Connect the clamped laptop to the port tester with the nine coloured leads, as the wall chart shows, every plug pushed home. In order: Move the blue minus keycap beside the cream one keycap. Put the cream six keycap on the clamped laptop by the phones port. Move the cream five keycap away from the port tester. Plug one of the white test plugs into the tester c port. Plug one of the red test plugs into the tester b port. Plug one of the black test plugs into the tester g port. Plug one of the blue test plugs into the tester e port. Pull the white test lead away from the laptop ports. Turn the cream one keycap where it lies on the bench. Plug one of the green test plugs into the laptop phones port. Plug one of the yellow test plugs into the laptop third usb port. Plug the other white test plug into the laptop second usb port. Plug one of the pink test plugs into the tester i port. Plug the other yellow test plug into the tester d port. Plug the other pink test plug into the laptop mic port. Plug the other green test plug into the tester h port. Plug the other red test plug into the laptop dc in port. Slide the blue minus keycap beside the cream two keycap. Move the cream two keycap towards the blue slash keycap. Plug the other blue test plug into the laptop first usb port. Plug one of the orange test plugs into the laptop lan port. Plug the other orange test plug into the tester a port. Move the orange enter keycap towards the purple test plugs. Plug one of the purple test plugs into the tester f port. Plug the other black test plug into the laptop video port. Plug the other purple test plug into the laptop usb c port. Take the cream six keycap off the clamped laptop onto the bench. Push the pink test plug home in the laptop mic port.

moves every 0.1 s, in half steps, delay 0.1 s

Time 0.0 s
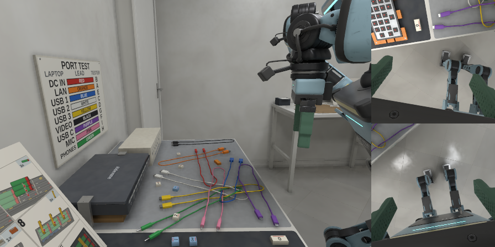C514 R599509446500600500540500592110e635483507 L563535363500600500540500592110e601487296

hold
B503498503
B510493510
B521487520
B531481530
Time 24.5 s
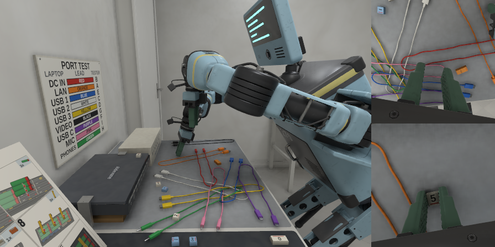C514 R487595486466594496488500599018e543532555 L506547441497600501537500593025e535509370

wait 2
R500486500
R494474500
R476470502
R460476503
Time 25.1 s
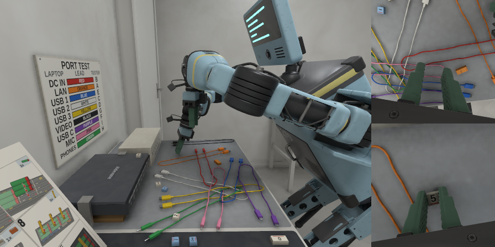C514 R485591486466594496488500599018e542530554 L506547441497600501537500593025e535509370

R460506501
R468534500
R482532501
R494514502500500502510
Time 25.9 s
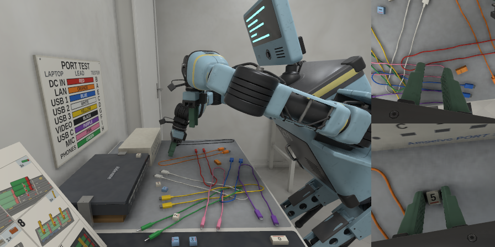C514 R478595487466594496489500599025e541533551 L506547441497600501537500593025e535509370

R500484500e500484498
R500468500
R500462500
R500464500
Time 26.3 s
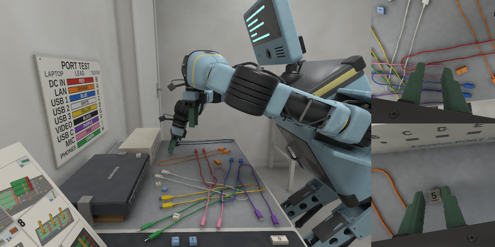C514 R478590487466594496488500599025e541529551 L506547441497600501537500593025e535509370

R500478500
hold
hold
R500484500 L500500478
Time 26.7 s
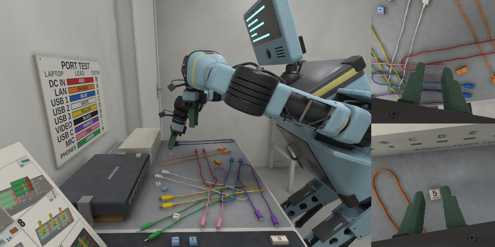C514 R478587487466594496489500599025e541528551 L506548441497600501537500593025e535509370

R500466498500502500500 L497500452e513500455
R501460482500508500500 L497500424e521502433
R502464464500514500503 L499498404e526510420
R502478440500522500500 L497498394e530516416
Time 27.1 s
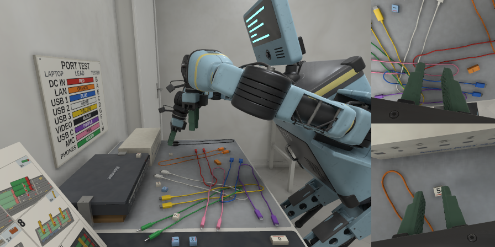C514 R478579483466594498494500600026e540524548 L505547425497600502537500593025e539510357

R505494420500532500500 L495502393e536516418
R506502410502536500500 L495502393e539514425
R506502408502534500500 L497500396e541514431
R506504408500534500500 L498500406e538516440
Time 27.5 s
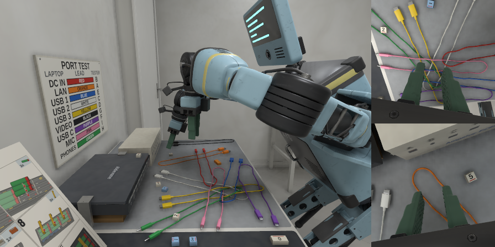C514 R479578464467594507520500598028e534522528 L504548402496600502537500593025e548513340

R506504410500534500500 L498500416e535514450
R508506418500532500500 L499500434e531508462
R507502428500528500500 L499500454
R504502444500518500500 L500500478
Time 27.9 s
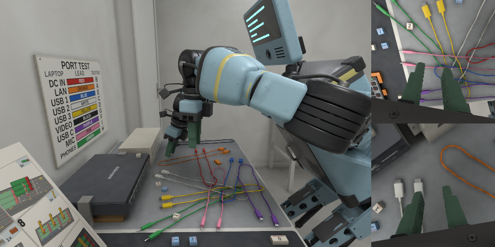C514 R481579446470594515543500590028e533523506 L504548387497600502537500593025e554516331

R503502458498510502500 L498500494
R501502480
hold
R500500500
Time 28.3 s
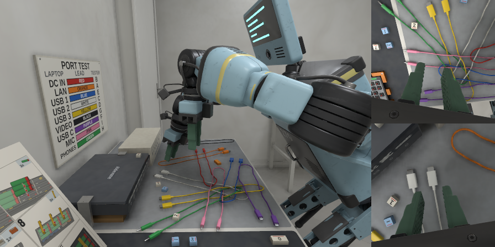C514 R481579440469594516547501588028e534524500 L504548386497600501537500593025e555516330

hold
R498502500
R492512499500502498500
R488524501502504498500
R486536503502506500500 L500500500
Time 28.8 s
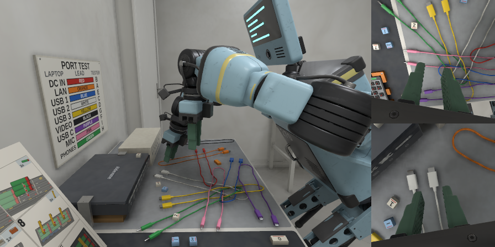C514 R480582440471594517548500588028e534526498 L504548386497600501537500593025e555516331

R485544507500506500500
R485548507
R485544507
R492534503
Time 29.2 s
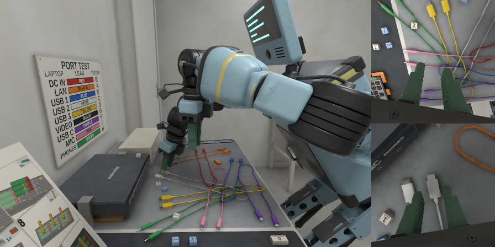C514 R476592442471594518551499586028e533532497 L504548386497600501537500593025e555516331

R496520504
R498508502
hold
R500500500
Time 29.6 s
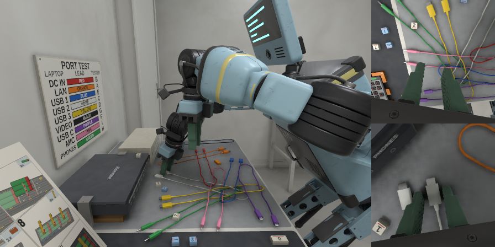C514 R476595442471594518551499586028e533533497 L504548386497600501537500593025e555516330

R500500500500502500473
hold
hold
hold
hold
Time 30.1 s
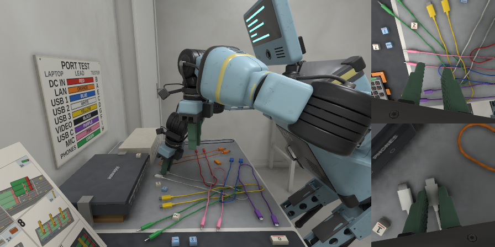C514 R476595442471594518551499586016e533533496 L504548386497600501537500593025e555516330

hold
R500480500
R500456502500498500500
R499432510500488500500
R498422524500478500500
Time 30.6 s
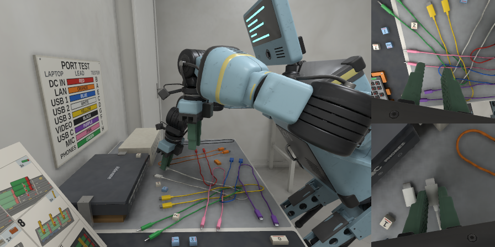C514 R476586443470594517548500588016e533528499 L504548386497600501537500593025e555516330

R496440554500472500500
R495470580500468500500
R494490594500468500500
R493500596500468498500
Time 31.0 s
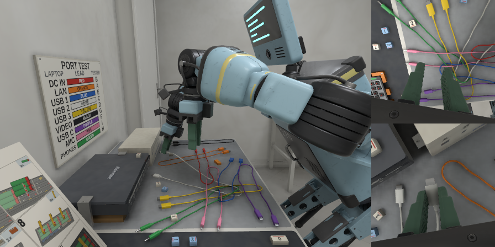C514 R475577459467594509526500596016e533523519 L504548386497600501537500593025e555516330

R496502594500468498500
R494504592502470500500
R489512579502478500500
R484522563500486500500
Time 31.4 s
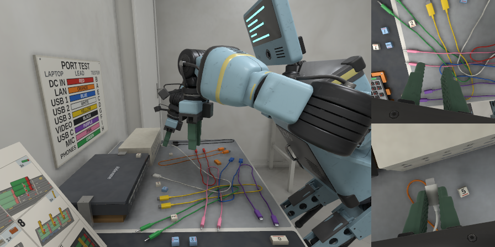C514 R473579478466594503505499600016e537524539 L504548386497600501537500593025e555516330

R481526537
R485522515500498500500
R492512503
hold
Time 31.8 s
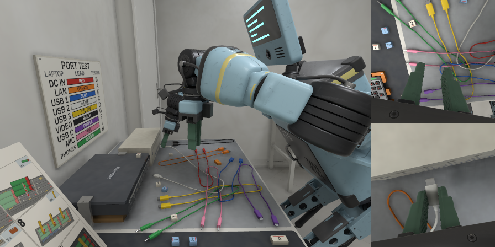C514 R470583483466594501502499600016e537527542 L504548386497600501537500593025e555516330

hold
R498500500
R496502500
R494504500
R492506499
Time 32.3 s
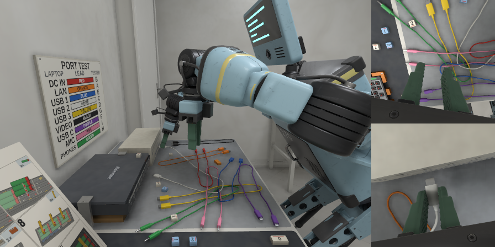C514 R469584483466594501502499600016e537527542 L504548386497600501537500593025e555516330

R490504499
R490504499502500500500
R492504499
R490502499
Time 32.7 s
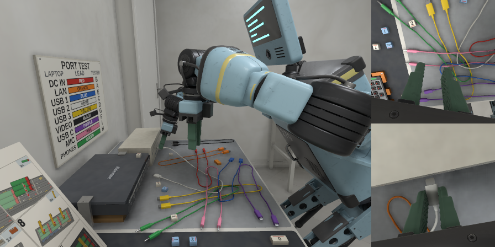C514 R467585483466594502502498600016e536528540 L504548386497600501537500593025e555516330

R488500501
R488500501
R488502501
R484502501
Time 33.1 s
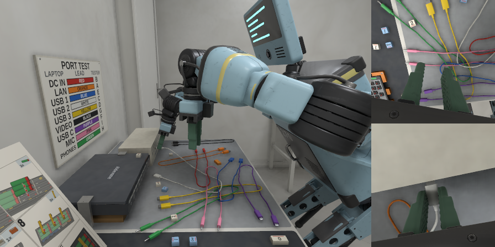C514 R466585483467594502502498600016e536529538 L504548386496600501537500593025e555516331

R482502501
R480502501
R478502500
hold
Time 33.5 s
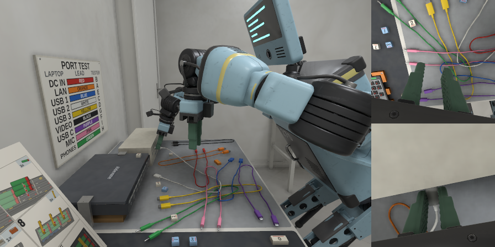C514 R464585483468595502502498600016e535529537 L504547386496600501537500593025e555516331

R482502501
hold
hold
R490502501e502492504
R494502502500500504510
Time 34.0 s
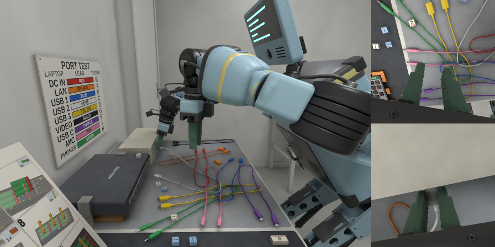C514 R464585483468595503502498600016e535528537 L505547386496600501537500593025e555516330

R496502500500500502507
hold
hold
hold
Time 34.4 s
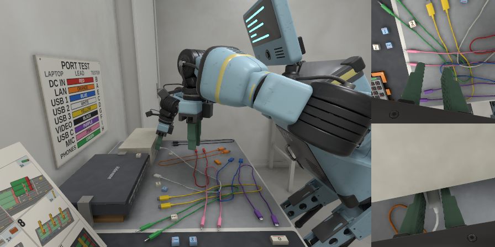C514 R464585483467594502502498600023e535528537 L504548386497600501537500593025e554516330

hold
hold
R500484500
R502468500500502502500
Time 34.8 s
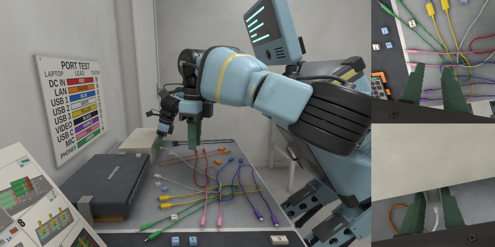C514 R464585483467594502502498600023e535527537 L504548386497600501537500593025e555516331

R518468503500510500500
R536478506500522500500
R553488510498540500500
R567496513498556500497
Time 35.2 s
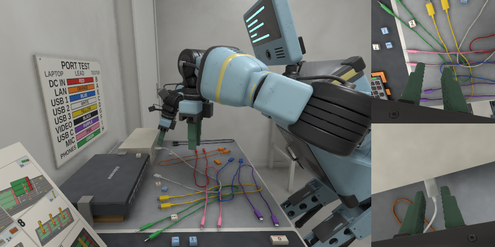C514 R469578484467594506514499599023e537523540 L504548386497600501537500593025e555516331

R571498515500562500500
R571502515500562498500
R573504515500564498500
R573504515500564498500
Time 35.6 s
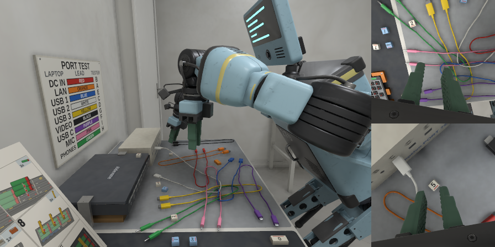C514 R485578487472594520557500582020e538521543 L504548386497600501537500593025e555516331

R575502515500562498500
R575502513500562498500e504490504
R575504513500564498500
R573504513500564500500
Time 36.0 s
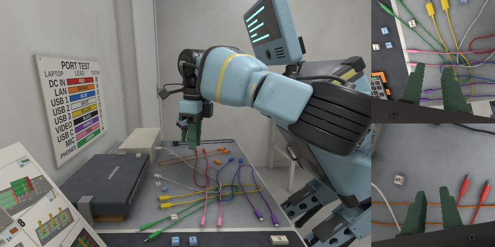C514 R501578490484594530589500546020e539519544 L504548386497600501537500593025e555516330

R569504511502558500500e505492508
R562502508502550498500e508476505
R548500507500532498500e508476503
R532500504500516500500
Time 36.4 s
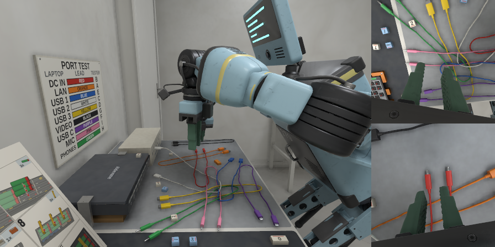C514 R516579492497594534600500507020e541516546 L504548386497600501537500593025e555516330

R518502503
hold
hold
hold
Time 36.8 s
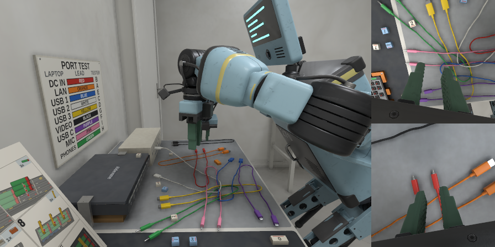C514 R519579493498594534600500503020e541516547 L504548386497600501537500593025e555516331

R502514500498500498500
R504528504
R503540510
R501546512500498500500
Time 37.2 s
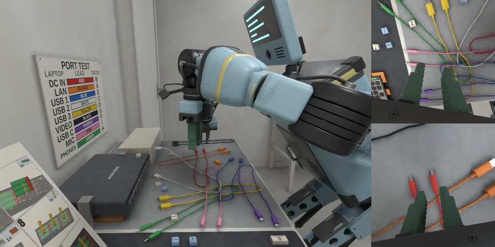C514 R520585494499594534600499503020e541519548 L504548386497600501537500593025e555516330

R501548514
R499546514
R499534510
R500520506
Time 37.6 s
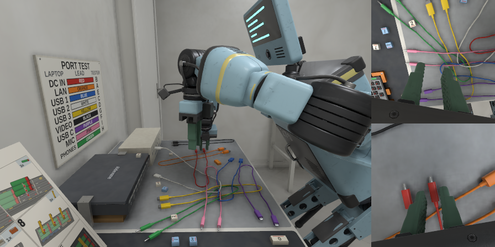C514 R520594497499594534600499504020e541524550 L504548386497600501537500593025e555516330

hold
R500502500
R500502500500500500480
hold
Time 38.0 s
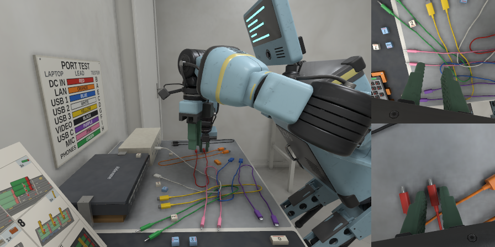C514 R519595497499594534600500504011e541525550 L504548386497600501537500593025e555516330

hold
hold
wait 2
R502484500
R500464500500496498500
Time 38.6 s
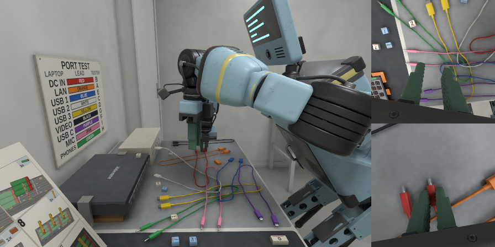C514 R520594497499594534600499504010e541524550 L504548386497600501537500593025e555516330

R494440500500482500500e510460503
R484428495500466500500
R463438483498450500500
R442460474498438500500
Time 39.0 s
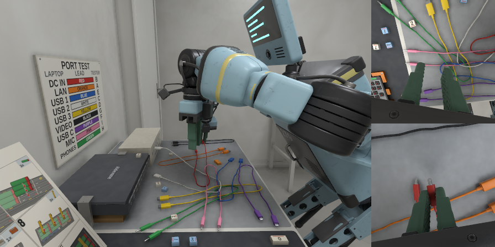C514 R515580495491594532596499528010e543516550 L504548386497600501537500593025e555516331

R426480469500434500500
R420494464500432500500
R420500462498432502500e490502477
R421500460498432502500
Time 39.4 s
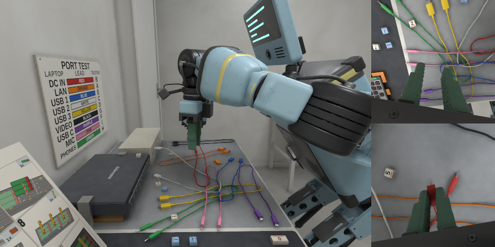C514 R499578488477595523570499572010e541517545 L504548386497600501537500593025e555516331

R421500460500432502500
R423502461498432502500
R423504461498430502500
R424508463500434502500
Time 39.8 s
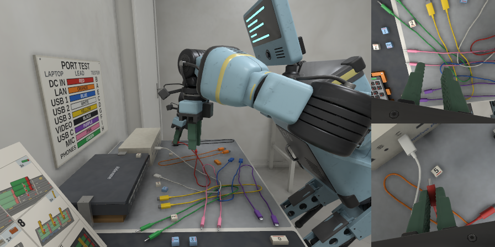C514 R481578479469595508524499597010e538520540 L504548386497600501537500593025e555516331

R434518471500456500500
R447528480498480500500
R467530490
R482522497500498502500
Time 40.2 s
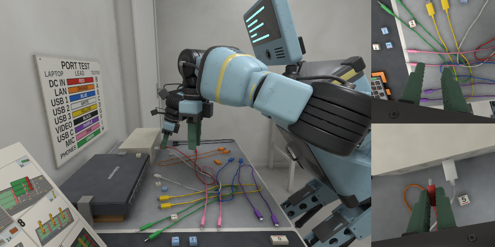C514 R470583475468595501503500600010e535525534 L504548386497600501537500593025e555516331

R492512499
hold
hold
hold
hold
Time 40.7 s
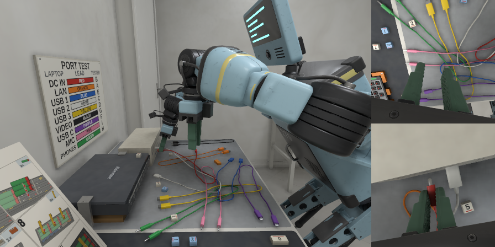C514 R469585475468595501503499600010e535526534 L504548386497600501537500593025e555516331

R498500500
R494502500498500500500
R492502499
R490502501
R490500499
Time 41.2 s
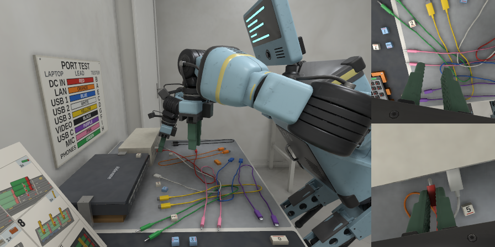C514 R467585475468595501503500600010e534527533 L504548386497600501537500593025e555516331

R490500499
R490500501500500502500
R488500501
R486500501
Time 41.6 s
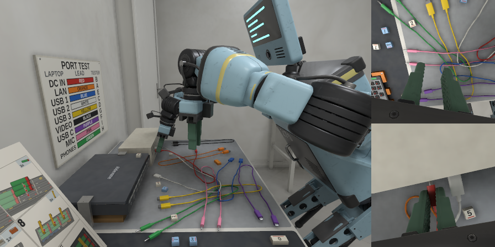C514 R466585475468595501503500600010e534527532 L504548386496600501537500593025e555516331

R484500501
R482500501
R480500501
R482500501
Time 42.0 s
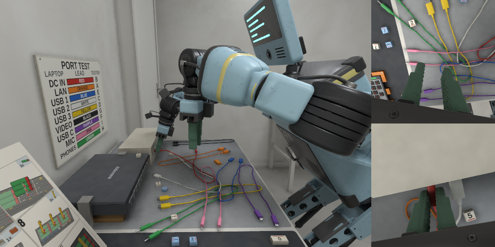C514 R464585475469595501503500600010e534528530 L504548386496600501537500593025e555516331

hold
R486500501
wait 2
R492500501
R498500500500500504510
R498500500500500502507
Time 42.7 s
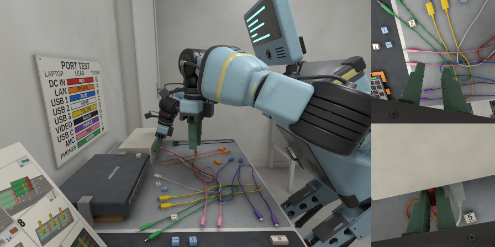C514 R464585475468595501503500600010e534528531 L504548386497600501537500593025e555516330

R500500500
hold
R500496500
R500484500
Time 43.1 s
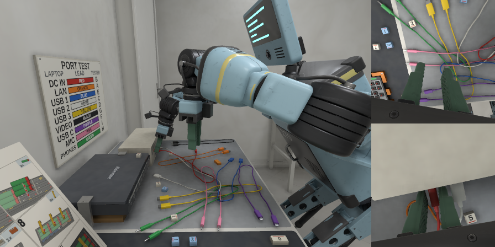C514 R464585475468595501503500600017e534527531 L504548386497600501537500593025e555516331

R504470502
R519468517
R534474536500498500513
R542486561500496500500e529480576
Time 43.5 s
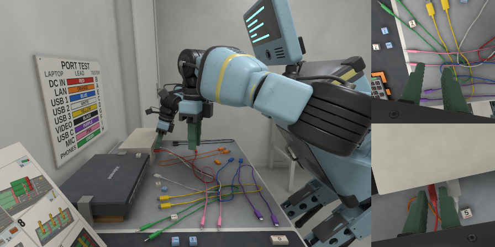C514 R467579477467594501503500600017e536524537 L504548386497600501537500593025e555516330

R545496581500494500500
R544502591500492500500
R542504593500494500500
R542504591500494500500
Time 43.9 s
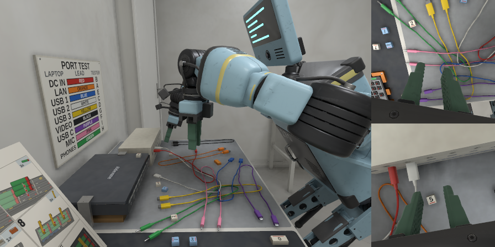C514 R477578495466594499498500600030e545523557 L504548386497600501537500593025e554516331

R542504589500494500500
R538504583500494500500
R533504574500494500500e556504560
R526502558
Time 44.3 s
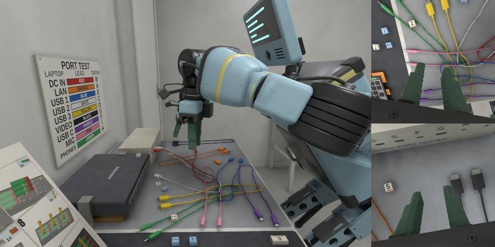C514 R486579514466594497493501600030e558525573 L504548386497600501537500593025e555516331

R519502539
R509504521
hold
R500500500
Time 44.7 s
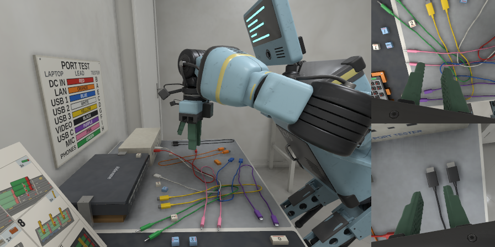C514 R489580522466594497492501600030e562525577 L504548386497600501537500593025e555516330

hold
R500502500
R494512498500498500500
R488526495
R484538495500498500500
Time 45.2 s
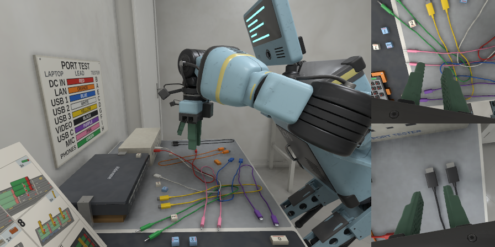C514 R488581521466594497491500600030e561526576 L504548386497600501537500593025e555516331

R484546497
R484552497
R484548499
R488534499
